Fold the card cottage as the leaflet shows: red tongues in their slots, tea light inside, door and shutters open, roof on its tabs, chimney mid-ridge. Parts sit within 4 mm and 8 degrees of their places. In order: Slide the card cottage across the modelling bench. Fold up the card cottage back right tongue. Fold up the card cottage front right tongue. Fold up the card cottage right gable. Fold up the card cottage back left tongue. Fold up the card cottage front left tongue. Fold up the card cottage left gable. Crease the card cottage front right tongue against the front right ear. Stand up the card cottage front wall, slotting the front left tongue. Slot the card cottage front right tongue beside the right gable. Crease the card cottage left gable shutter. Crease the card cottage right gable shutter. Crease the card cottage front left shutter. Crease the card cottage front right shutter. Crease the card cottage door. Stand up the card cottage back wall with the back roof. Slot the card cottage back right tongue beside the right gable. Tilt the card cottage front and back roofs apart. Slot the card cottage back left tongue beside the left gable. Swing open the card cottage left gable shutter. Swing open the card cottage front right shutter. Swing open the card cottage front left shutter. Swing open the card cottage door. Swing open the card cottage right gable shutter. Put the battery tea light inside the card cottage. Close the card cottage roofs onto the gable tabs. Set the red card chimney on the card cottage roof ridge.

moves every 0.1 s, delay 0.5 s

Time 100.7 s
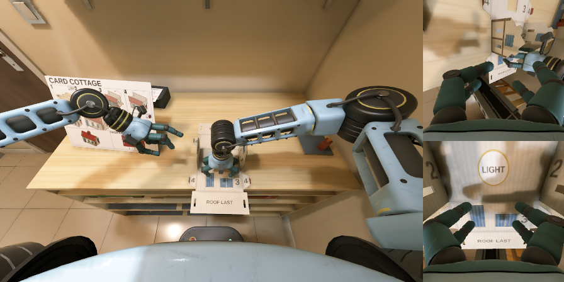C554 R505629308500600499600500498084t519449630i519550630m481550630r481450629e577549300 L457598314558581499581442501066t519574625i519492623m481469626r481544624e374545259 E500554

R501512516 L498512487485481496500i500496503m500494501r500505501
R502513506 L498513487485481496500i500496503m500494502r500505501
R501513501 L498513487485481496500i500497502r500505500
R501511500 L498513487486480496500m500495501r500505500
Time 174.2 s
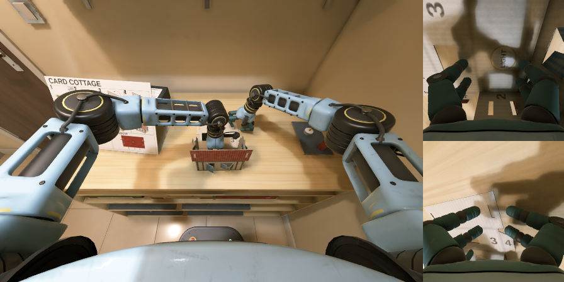C554 R529634369471595508592530475035t519474610i519525611m481526610r481474610e577559299 L500630329500600500502500400067t518539631i519456632m481456632r481544632e432553302 E500554

Li500512499m500511499r500488499
Li500512499m500511499r500489499
Li500509499m500510499r500489499
Li500506499m500507499
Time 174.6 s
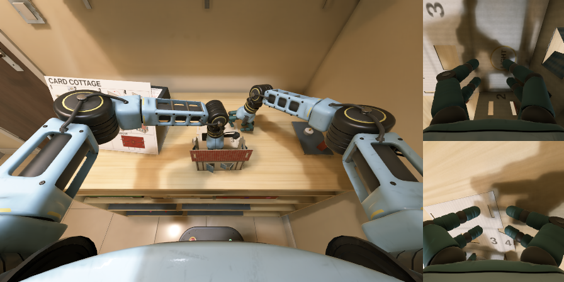C554 R529634369471595508592530475035t519474610i519525611m481526610r481474610e577559299 L500630329500600500502500400029t518517632i519472633m481471632r481530633e432553302 E500554

hold
hold
L500500497
L500501494
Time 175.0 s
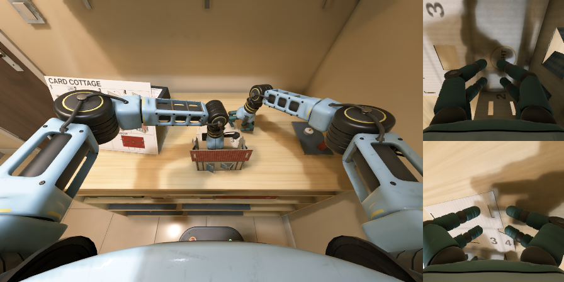C554 R529634369471595508592530475035t519474610i519525611m481526610r481474610e577559299 L500630329500600500502500400012t518512631i519484632m481484632r481517632e432553302 E500554

L500502493e500499500
L500503492e500499500
L500503492500499500500e500500500
L500502492e500500500
L500502492
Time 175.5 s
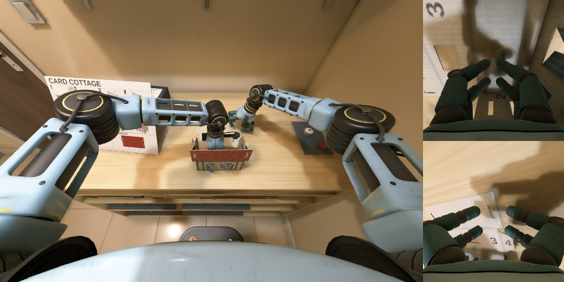C554 R529634369471595508592530475035t519474610i519525611m481526610r481474610e577559299 L500630329500600500502500400009t518512631i519487631m481487631r481512631e432553302 E500554

L500503492
L500504494
L500506496
L499507498
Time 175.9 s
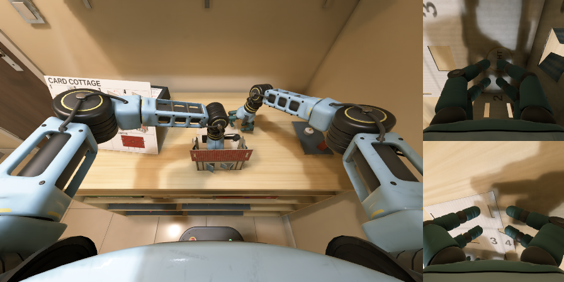C554 R528634369471595508592530475035t519474610i519525611m481526610r481474610e577559299 L501631327500600500502500400009t518512631i519487631m481487631r481512631e432552303 E500554

L499508499
L499509499
L499511499i500501500
L499512499r500501500
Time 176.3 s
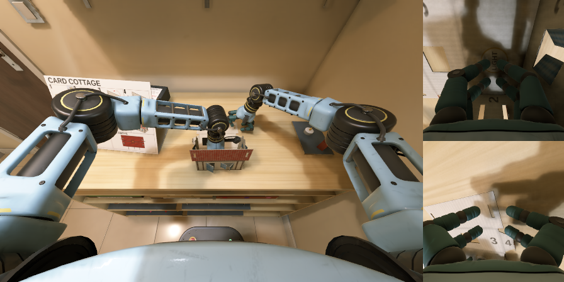C554 R529634369471595508592530475035t519474610i519525611m481526610r481474610e577559299 L501632325500600500503500400009t518512631i519487631m481487631r481512631e432552303 E500554

Li500502500
Lt501501501
Li500503500m500501501r500501501
Li500503501r500501502
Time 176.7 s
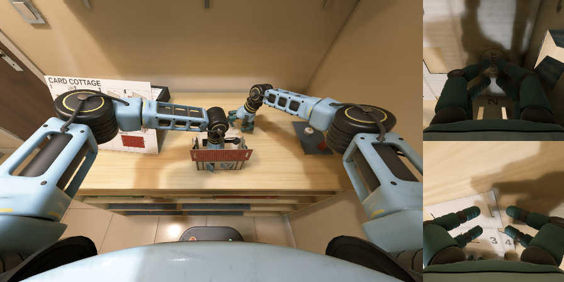C554 R529634370471595508592530475035t519474610i519525611m481526610r481474610e577559300 L501633325500600500503500400009t518512631i519487631m481487631r481512631e432553303 E500554

hold
R499502500
R497505500 Lt500499500i500499500m500499500r500499500
R495508501500500501500 Li500499499m500498500
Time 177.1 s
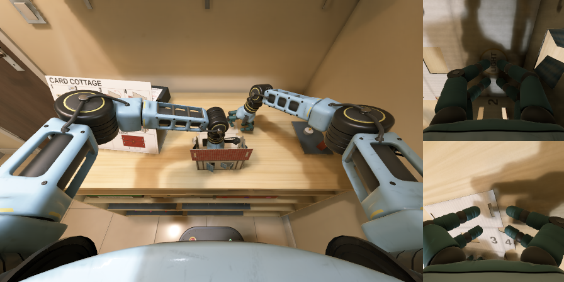C554 R529634370471595508592530475035t519474610i519525611m481526610r481474610e577559300 L501633326500600501502501400009t519513631i519488631m481488631r481513631e432553304 E500554

R494509501
R494508501 Li500499499m500498500r500499500
R494505501 Lr500500501
R494503500 Lt499501501i500501500m500500501
R493502500i500501500
R493501500 Lt500502501i500503501m500502501r500502501
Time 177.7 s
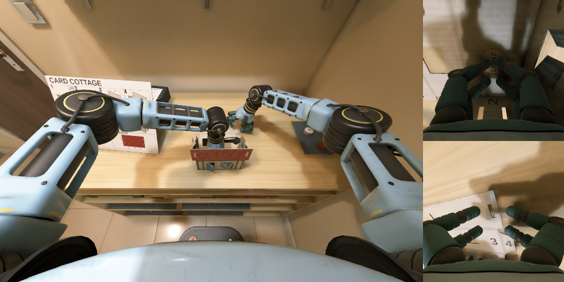C554 R528635370470595508592531475035t519474610i519525611m481526610r481474610e576561300 L501633326500600500503500400009t519512631i519487631m481487631r481512631e432553304 E500554

Ri500502500 Lt500504502i500505502m500504502r500503502
R495500500 Lt500504502i500506501m500505501r500504502
R495498500501500501500 Lt500504502i500506501
R495495499503500502500i500501500 Lt500503502i500504501r500502502
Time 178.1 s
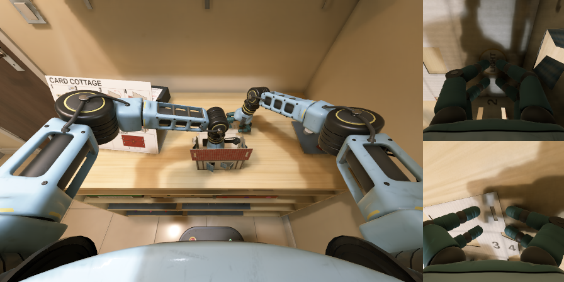C554 R526637370470595508592531475034t519474610i519525610m481526610r481474610e574561301 L501633326500600500502500400009t519511630i519486630m481486630r481511630e432553304 E500554

R495492499505500502500i500500501 Lt500501502i500501500m500501500r500501502
R495488498506501503500i500500501e516489496
R495484497508501504500i500499500m500497497 Lt500498499i500495499m500496500r500497499
R494480495510500505500i500500499 Lt500498498i500494499r500497498
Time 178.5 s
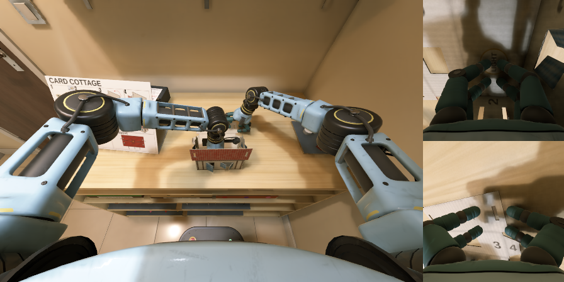C554 R525636370470595508592531476035t519474610i519526610m481527611r481474610e574561301 L500633326500600501503501400008t519513631i519489632m481489632r481514631e432553304 E500554

R494478493512500505500m500496496 Lt500498497i500494499m500495499
R494475490513500506500m500495496 Li500494499m500493499r500499498
R494474487514500507500m500495495 Lt500500499i500495501m500492501r500499500
R494473484515500507500 Lt500502502i500497503m500492503r500500502
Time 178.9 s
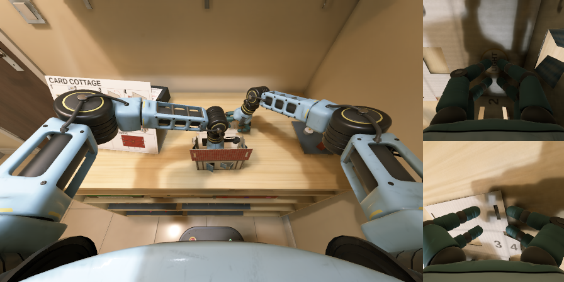C554 R525634370469594513591534478036t519474610i519526611m481529613r481474610e579558299 L501633326500600500503500400008t519513632i519489632m481491632r481513632e431553303 E500554

R496474482516499507500m500495495
R497476481516499506500 Lt500504504i500506501m500504501r500504503
R496481483515499506500 Lt500507505i500506501m500506501r500506503
R496485485514499505500 Lt500508505i500506501m500506501r500508503
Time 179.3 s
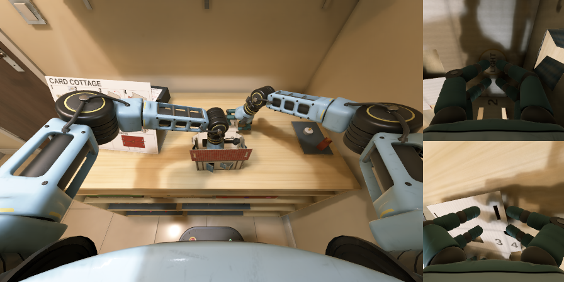C554 R524628369465590524590540483035t519474610i519526610m481528613r481474610e586555297 L500634325499600500503500400009t519511629i519486629m481488629r481511629e432553303 E500554

R495488487514499504500 Lt500509505i500505501m500506501r500509503
R496488485516499503500 Lt501512505i500498501m500501502r500511504
R496488482519500502500 Lt502513504i500496500m500496502r500511503
R495487479521500502500
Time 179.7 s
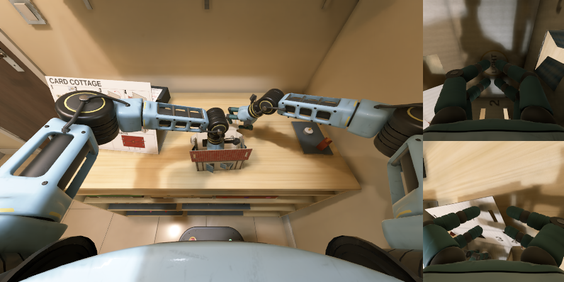C554 R524619364458581541587549493035t519474610i519526610m481526610r481474610e599550289 L501634326500600500503500400006t518510630i519488630m481488630r481509630e431554303 E500554

R495488479521500502500m500498498 Lt501502499i500496500m500494499r500499500
R495489481518500502500 Lt501503498m500494499r500498499
R495492486513500502500 Lm500494499
R498495491 Lt501504499i500498501m500492499
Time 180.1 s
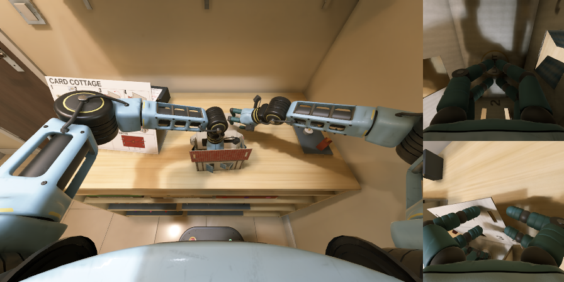C554 R524615361455573552586552502035t519474610i519526610m481525610r481474610e603551285 L501633326501600500502500400002t518511632i519493631m481493631r481512631e431554303 E500554

R503498496m500498498e505500493 Lt500503501i500498502m500491501r500499502
R510499500 Lt499502502i500500502m500492502r500498502
R516499502498501501500
R525499506496501500500m500499499 Lt499497501m500506501r500501501
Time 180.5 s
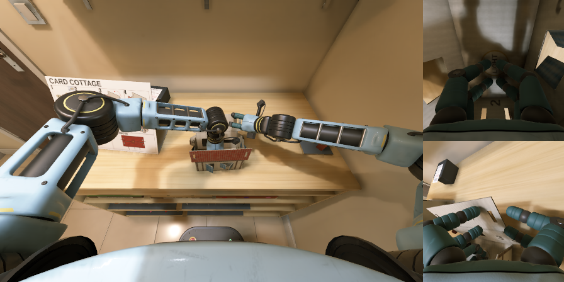C554 R524611354454557568585550515035t519474610i519526610m481525609r481474610e610558276 L500634326500600500503500400008t519512630i519488630m481490630r481512630e431554304 E500554

R532498510493500500500m500501501 Lt499496501m500506501r500503501
R536497514492500499500m500502502 Lt499495502r500504502
R536495514492500500500 Lt499493501i500500501m500506501r500505502
R528496511494500500500 Lm500506501r500505502
